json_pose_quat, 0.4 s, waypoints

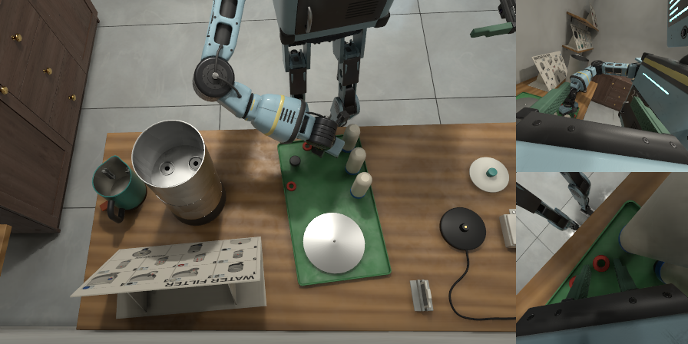R 384 -102 20, -21 19 -96, 67 75 0, 41. L 324 181 470, -7 -99 -9, -99 6 12, 110. Base. Camera 869 -331 1148, -37 1 -93, 18 98 -6
{"right": {"position": [0.384, -0.102, 0.020], "rotation": [0.135, -0.352, -0.925, -0.050], "gripper": 0.041}, "left": {"position": [0.324, 0.181, 0.470], "rotation": [0.521, 0.536, -0.508, 0.428], "gripper": 0.110}, "base": [0.000, 0.000, 0.000]}

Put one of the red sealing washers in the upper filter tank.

{"right": {"rotation": [0.132, -0.357, -0.923, -0.050], "gripper": 0.037}, "left": {"position": [0.324, 0.181, 0.471], "rotation": [0.522, 0.538, -0.506, 0.427]}}
